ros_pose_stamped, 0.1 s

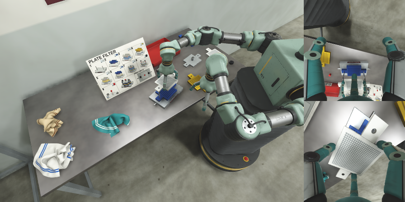R 636 -126 148, 1 0 -100, -74 67 -1, 114, tips 0 -59 148, 60 33 147, -60 33 147. L 443 57 211, 0 0 -100, 22 98 0, 142, tips 0 82 147, 71 -41 147, -71 -41 147. Base. Camera 705 561 913, 3 -57 -82, -100 2 -5
right_pose: {position: {x: 0.6365, y: -0.1257, z: 0.1483}, orientation: {x: -0.405, y: 0.914, z: -0.002, w: 0.003}}
right_gripper: {position: 0.1144}
right_thumb: {thumb_x: 0.0000, thumb_y: -0.0589, thumb_z: 0.1476}
right_index: {index_x: 0.0598, index_y: 0.0332, index_z: 0.1470}
right_middle: {middle_x: -0.0596, middle_y: 0.0332, middle_z: 0.1471}
left_pose: {position: {x: 0.4432, y: 0.0565, z: 0.2105}, orientation: {x: -0.110, y: -0.994, z: -0.001, w: 0.002}}
left_gripper: {position: 0.1421}
left_thumb: {thumb_x: 0.0000, thumb_y: 0.0820, thumb_z: 0.1466}
left_index: {index_x: 0.0711, index_y: -0.0411, index_z: 0.1465}
left_middle: {middle_x: -0.0711, middle_y: -0.0410, middle_z: 0.1465}
base: {forward: 0.0000, left: 0.0000, turn_left: 0.000}

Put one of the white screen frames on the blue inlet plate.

right_pose: {position: {x: 0.6337, y: -0.1238, z: 0.1459}, orientation: {x: -0.405, y: 0.914, z: -0.002, w: 0.003}}
right_gripper: {position: 0.0995}
right_thumb: {thumb_x: 0.0000, thumb_y: -0.0440, thumb_z: 0.1468}
right_index: {index_x: 0.0228, index_y: 0.0206, index_z: 0.1461}
right_middle: {middle_x: -0.0228, middle_y: 0.0217, middle_z: 0.1461}
base: {forward: 0.0000, left: -0.0001, turn_left: 0.000}
